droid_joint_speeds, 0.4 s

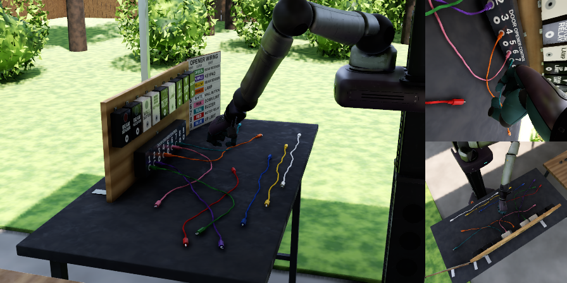R joints -55 79 -43 107 22 -5 16, 504 1 83, -11 -52 -85, 99 -8 -8, 5, tips 17 33 106, 18 61 108, 6 43 74, -10 40 66, -21 39 59. Torso joints 903. Base. Camera 82 1642 645, 26 -92 -31, -96 -27 0

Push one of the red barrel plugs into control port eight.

[-0.52, 0.38, -0.04, 0.23, 0.25, -0.46, -0.18, 0.95, 0.000, 0.000, 0.000, 0.000, 0.000, 0.000, 0.000, 0.000, 0.000, 0.000, 0.000, 0.000, 0.000, 0.000, 0.000, 0.000, 0.000, 0.000, 0.000]
